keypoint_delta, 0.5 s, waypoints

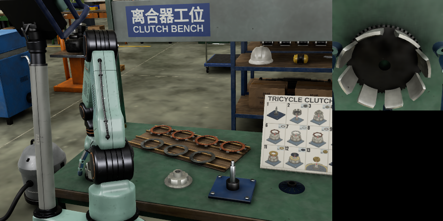R -326 739 1402, 0 100 -1, -86 1 51, 142, tips 0 -82 147, 71 41 147, -71 41 147. Base. Camera 772, -2 34 94, 100 7 0

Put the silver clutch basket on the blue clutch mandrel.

R500500500481500512519499489t500503500i484491500m516491500 B500500500
